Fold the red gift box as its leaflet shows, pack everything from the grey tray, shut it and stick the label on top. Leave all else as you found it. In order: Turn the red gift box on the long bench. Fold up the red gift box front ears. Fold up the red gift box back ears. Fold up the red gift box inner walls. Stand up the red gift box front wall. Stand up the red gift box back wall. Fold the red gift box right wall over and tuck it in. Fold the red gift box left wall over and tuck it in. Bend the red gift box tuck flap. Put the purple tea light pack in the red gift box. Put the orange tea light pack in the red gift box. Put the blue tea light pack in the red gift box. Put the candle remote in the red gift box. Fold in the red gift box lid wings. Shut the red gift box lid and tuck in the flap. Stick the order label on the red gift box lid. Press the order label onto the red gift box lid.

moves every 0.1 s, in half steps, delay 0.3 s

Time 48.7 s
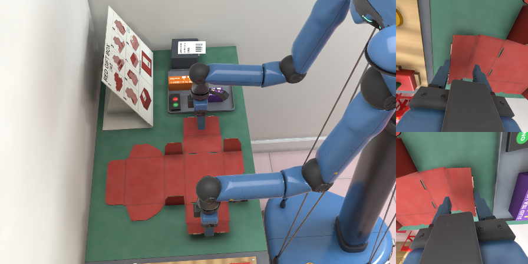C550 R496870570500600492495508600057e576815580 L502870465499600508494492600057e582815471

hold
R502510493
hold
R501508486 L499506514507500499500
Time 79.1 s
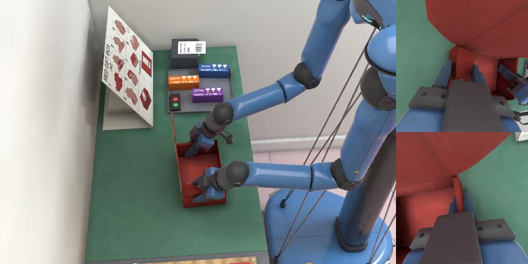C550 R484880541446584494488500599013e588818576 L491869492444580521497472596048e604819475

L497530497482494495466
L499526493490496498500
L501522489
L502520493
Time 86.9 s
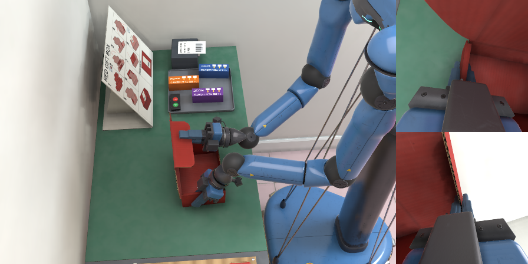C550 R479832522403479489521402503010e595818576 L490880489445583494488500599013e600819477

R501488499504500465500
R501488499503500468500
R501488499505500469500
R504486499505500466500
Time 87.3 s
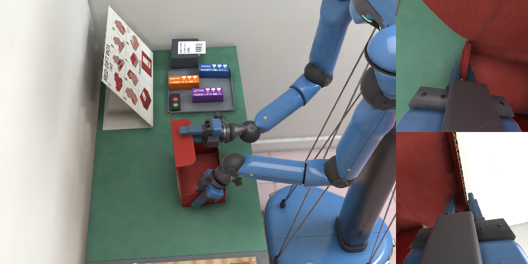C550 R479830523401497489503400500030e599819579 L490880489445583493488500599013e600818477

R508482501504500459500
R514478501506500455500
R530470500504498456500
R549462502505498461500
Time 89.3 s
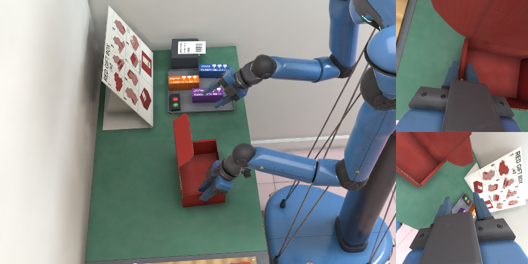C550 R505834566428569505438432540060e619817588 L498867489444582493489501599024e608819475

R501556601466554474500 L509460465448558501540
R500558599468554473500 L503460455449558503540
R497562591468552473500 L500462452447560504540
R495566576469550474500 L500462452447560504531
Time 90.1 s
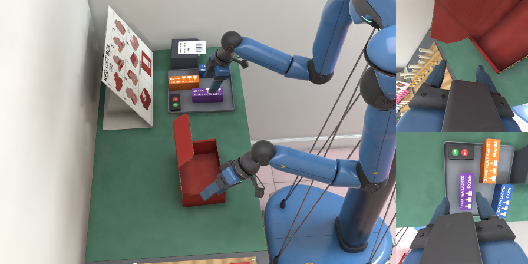C550 R504862610471596502486493599064e595819585 L503847475431571488559565549082e623818473

R500500497 L501488483483518502500
R499500499
hold
hold
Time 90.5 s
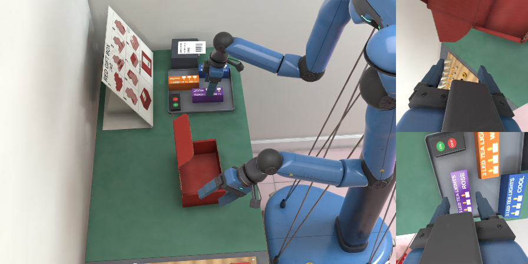C550 R504867611476597499496500600064e593818586 L503841467426567491566574509082e625817475

hold
hold
hold
R501498501
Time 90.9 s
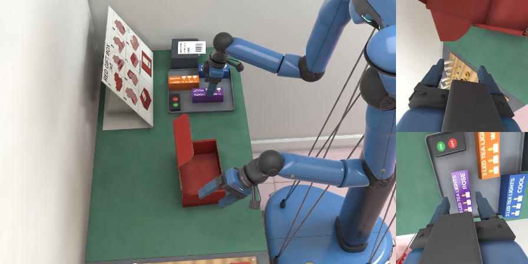C550 R504867611476597499496500600064e593818586 L503841467426567491566574508082e625817475

hold
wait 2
R494524500
R490548501499502501500
R491546502
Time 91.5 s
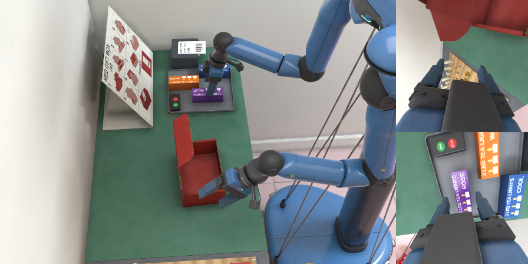C550 R504867611476597499495500600064e593818586 L503841467426567491566574508082e625817475

R497532503500502500497
R500520500500500500500
R501510499
R501504499
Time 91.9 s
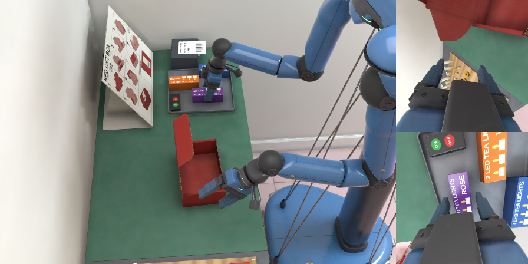C550 R502876611476597499496500600064e592818586 L503841467426567491566574508082e625817475

hold
R500500500500500500497
hold
R500498500500500500497
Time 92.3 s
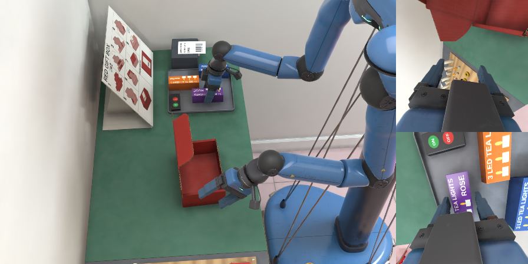C550 R502878611476597499496500600061e592818586 L503841467426567491566575508082e625817475

hold
R500500500500500500497
hold
R500500500500500500497
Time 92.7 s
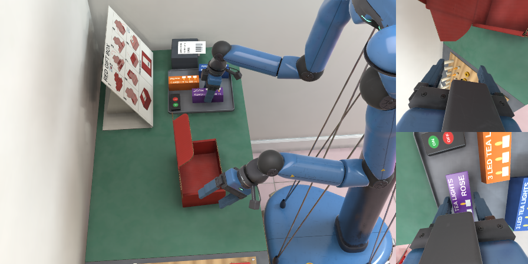C550 R502878611476597499496500600055e592818586 L503841467426567491566574508082e625817475

hold
R500498500500500500497
hold
R500500500500500500497
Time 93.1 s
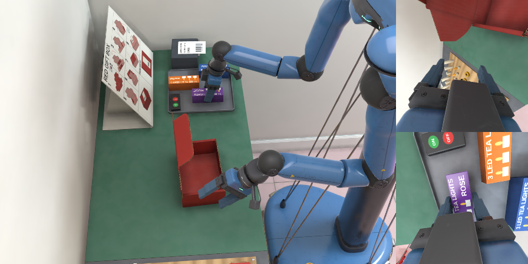C550 R502878611476597499496500600049e592818586 L503841467426567491566574508082e625817475

hold
R500500500500500500497
hold
R500492500
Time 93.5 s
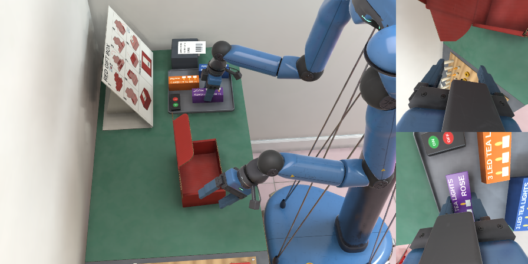C550 R502878611476597499496500600042e592818586 L503841467426567491566574508082e625817475

R501452499
R502414493500500500497
R500406473
R497420449
R496446423500498500500
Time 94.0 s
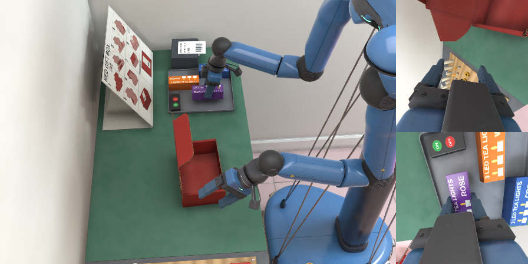C550 R502868611476597499496500600041e592818586 L503841467426567491566574508082e625817475

R494470403 L500500500
R494488393500496500500
R494496391
R495498389497496500500
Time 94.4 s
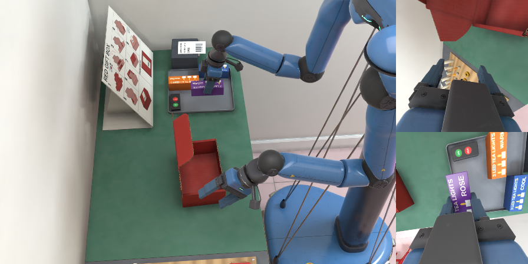C550 R502856598476597499496500600041e592818585 L503841467426567491566575508082e625817475

R495498389
R495500389499496501500
R497500388
R497500388500496500500
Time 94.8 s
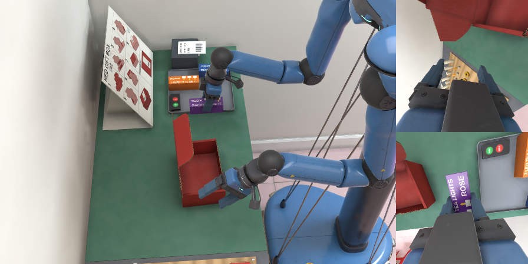C550 R501855574476597498493500600041e592818582 L503841467426567491566574508082e625817475

R495498389
R495498389497498500500
R495498389497496500500
R495498389
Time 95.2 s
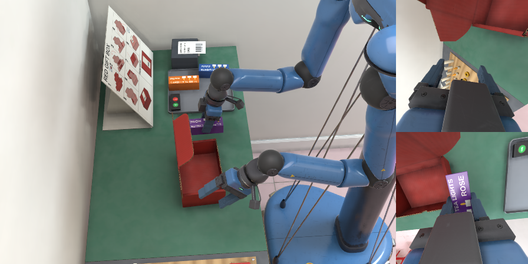C550 R500855546476597499491499600041e586817576 L503841467426567491566574508082e625817475

R497500388500496500500
R497502388
R496504394
R497504415497498500500
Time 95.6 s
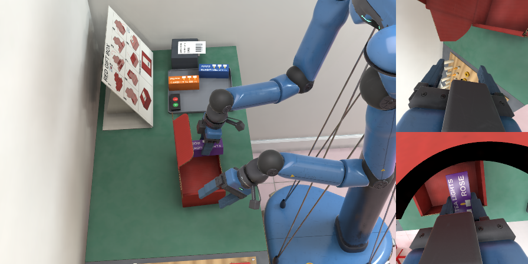C550 R499855525476597498489500599041e580815569 L503841467426567491566574508082e625817475

R498504440
R499502469
hold
hold
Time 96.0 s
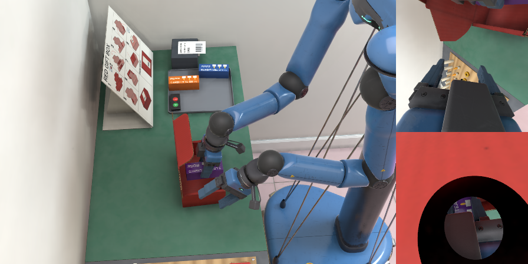C550 R498856503476597497487500599041e573810556 L503841467426567491566574508082e625817475

hold
R492526499
R483554499
R489566499
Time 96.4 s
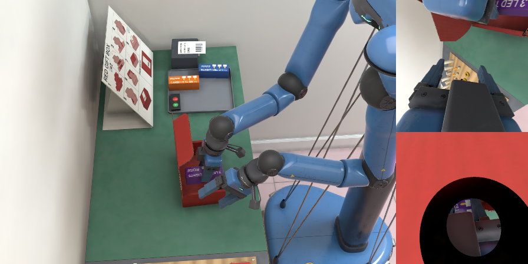C550 R498856502476597497487500599041e572809556 L503841467426567491566574508082e625817475

R497564500
R501558501
R501548501
R501532501
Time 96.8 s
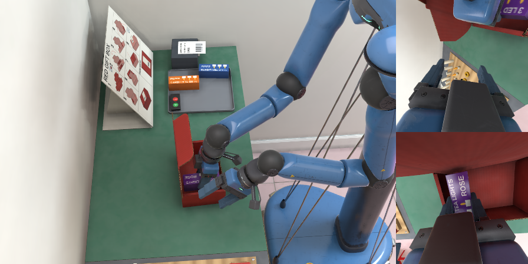C550 R496870501476597497487500599041e571809555 L503841467426567491566574508082e625817475

R500518500500500500509
R500508500
R500504500
hold
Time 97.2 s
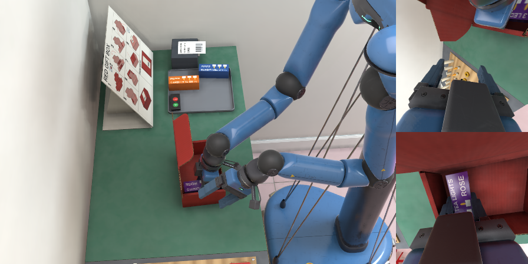C550 R496877501476597497487500599041e570808555 L503841467426567491566574508082e625817475

hold
hold
R503450500
R504406504
R506406524
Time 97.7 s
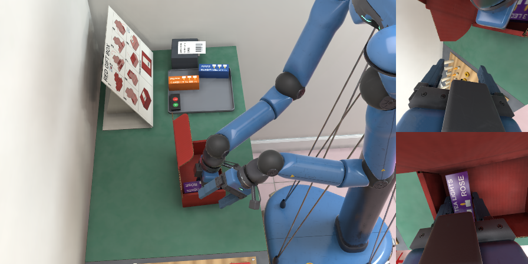C550 R496878501476597497487500599050e570808555 L503841467426567491566574508082e625817475

R506428549
R502454578
R500478602501502499500
R495492614
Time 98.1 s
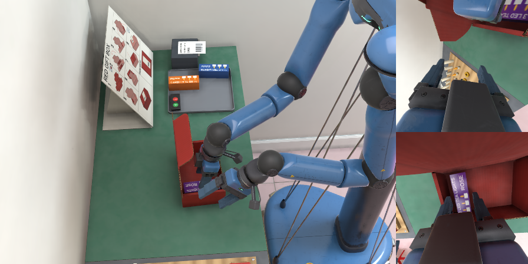C550 R497863503476597496487500599050e572810557 L503841467426567491566574508082e625817475

R490498616500502500514
R489500614500504500500
R488500613
R486498611
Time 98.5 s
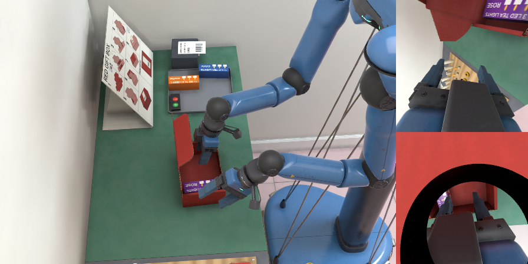C550 R496856527476597497488501599050e579815569 L503841467426567491566574508082e625817475

R488498613503502500500
R488500613503504500500
R486500611
R483502611500502500500
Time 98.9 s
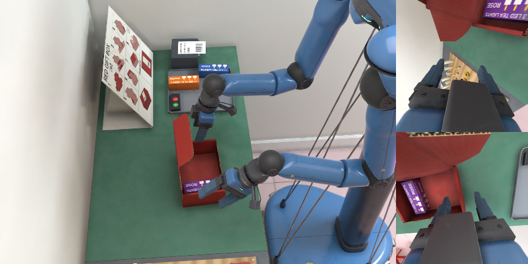C550 R493856552476597497490501599064e582816577 L503841467426567491566575508082e625817475

R482502612
R482504612501504499500
R482504609
R482502609501502501500
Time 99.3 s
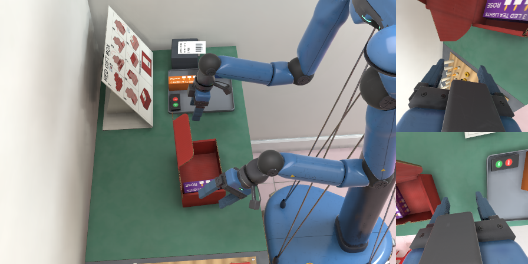C550 R490857576476597497491501600064e581816582 L503841467426567491566575508082e625817475

R482502612501502501500
R481502611
R481506608503504500500
R483516598
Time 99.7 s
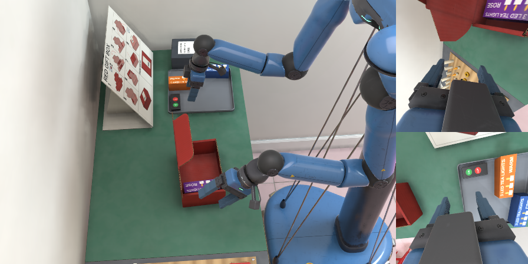C550 R486857598476597497493501600064e578815587 L503841467426567491566574508082e625817475

R485526583
R487538549500502500500
R492542518
R497526503
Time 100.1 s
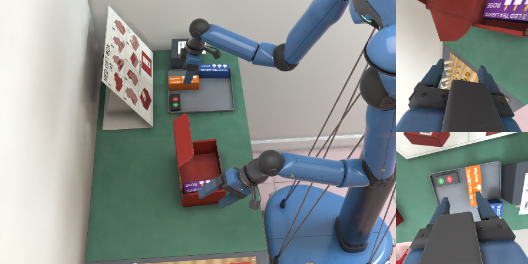C550 R482860624476597498495500600064e569811596 L503841467426567491566574508082e625817475

R499506499
hold
R501500499
hold
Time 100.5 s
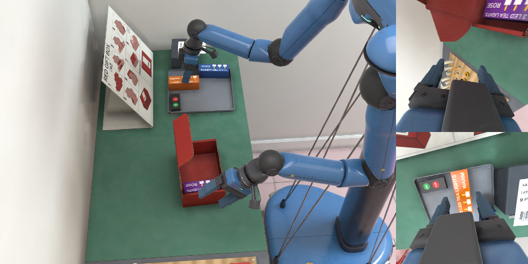C550 R480867628476597498495501600064e568811598 L503841468426567491566574508082e625817475

hold
R494524502
R490546504
R493546504
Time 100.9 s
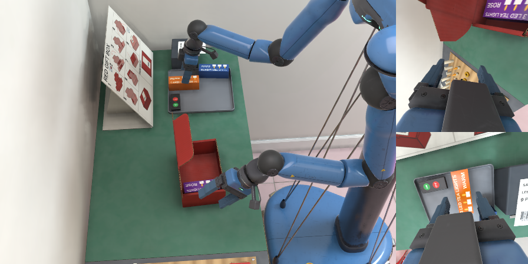C550 R480867628476597499495500600064e568811597 L503841467426567491566574508082e625817475

R497534503501502501497
R500520500
R501510499500500500500
hold
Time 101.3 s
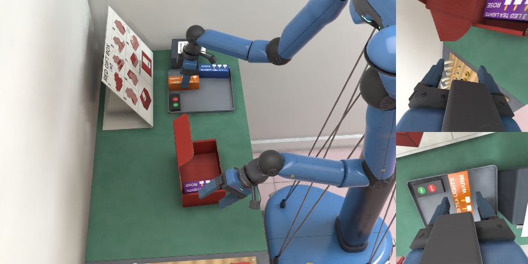C550 R478876629476597499496500600064e566810598 L503841467426567491566574508082e625817475

R500498500500500500497
hold
R500500500500500500497
hold
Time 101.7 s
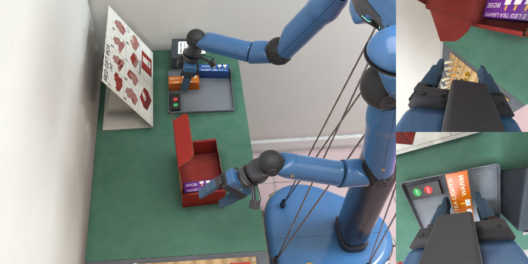C550 R479878629476597499496500600058e566810598 L503841467426567491566575508082e625817475

R500500500500500500497
hold
R500498500500500500497
hold
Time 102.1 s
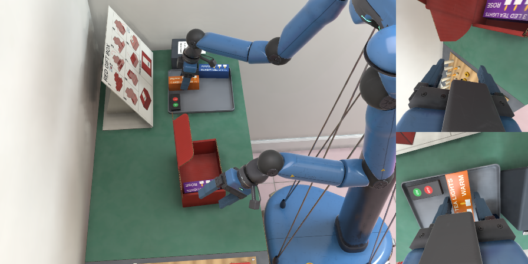C550 R478878629476597499496500600052e566810598 L503841467426567491566574508082e625817475

R500500500500500500497
hold
R500500500500500500497
hold
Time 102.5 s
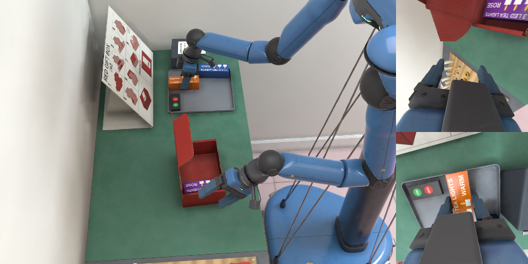C550 R478878629476597499496500600046e566810598 L503841467426567491566574508082e625817475

R500498500500500500497
hold
R500486500500500500497
R501442499
R504408489
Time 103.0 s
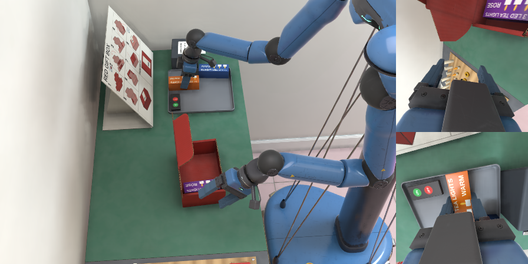C550 R478878629476597499496500600042e565809598 L503841467426567491566574508082e625817475

R509406465
R515426439500498500500
R518454412
R522478395499498499500
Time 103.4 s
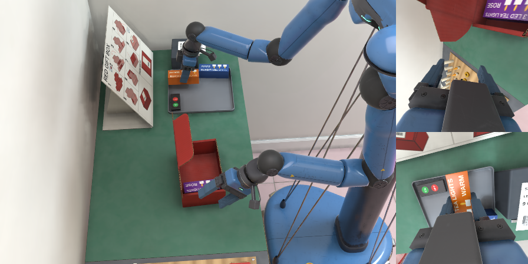C550 R478867628475597499496500600041e567810597 L503841468426567491566574508082e625817475

R524492388499496499500
R524498388
R525500387500496500500
R524500388
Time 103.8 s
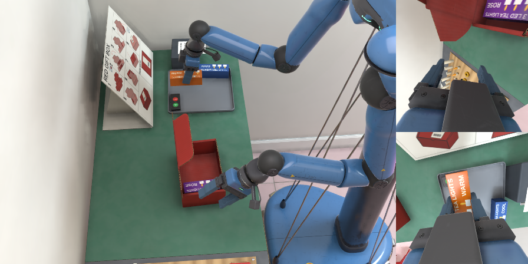C550 R483855607476597499495500600041e575814588 L503841467426567491566574508082e625817475

R524500388499498499500
R524500388499496499500
R521500388
R518502388
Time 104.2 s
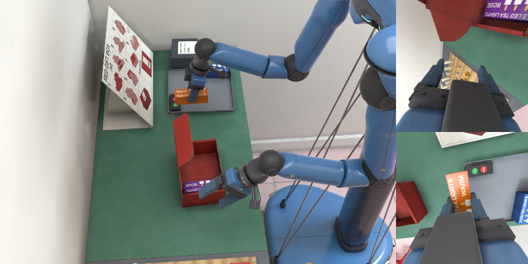C550 R488855586475597499493499600041e580816583 L503841467426567491566574508082e625817475

R515500388499496501500
R514500386
R512500387499496499500
R511500386
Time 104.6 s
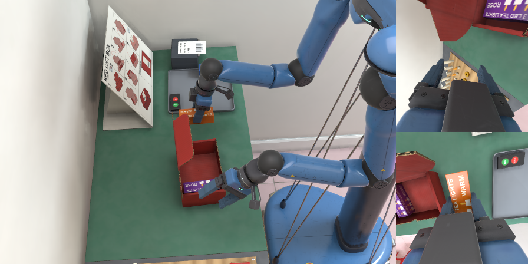C550 R493855558476597499491499600041e583817577 L503841467426567491566574508082e625817475

R508502386
R505504394
R501506416499498501500
R498504443
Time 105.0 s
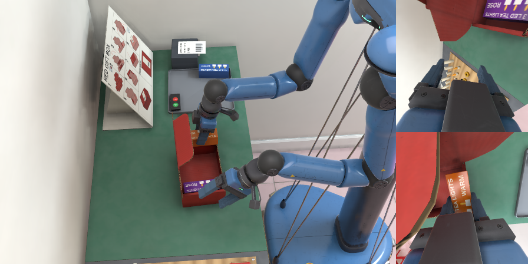C550 R496856533476597498489499599041e578815569 L503841467426567491566574508082e625817475

R499502474
hold
R501500501
hold
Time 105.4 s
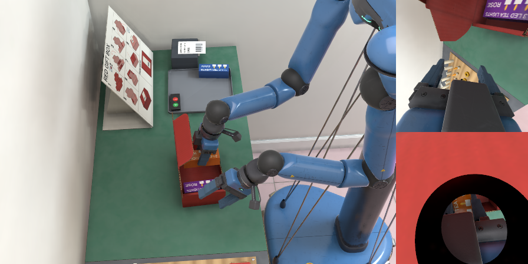C550 R496857516476597498488499599041e575812563 L503841467426567491566574508082e625817475

R497506500
R493532498
R492554499499500499500
R494562500
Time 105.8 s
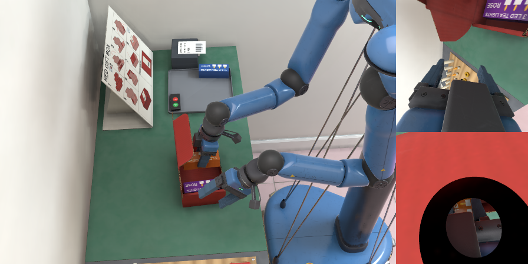C550 R496857516476597497488500599041e575812563 L503841468426567491566574508082e625817475

R499560501
R501554501
R501544501
R500528500
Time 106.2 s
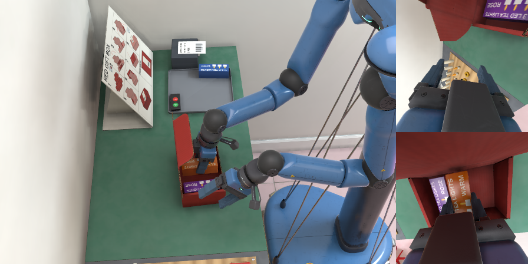C550 R494869516477597497488500599041e574812563 L503841467426567491566574508082e625817475

R500516500500500500509
hold
R500502500
hold
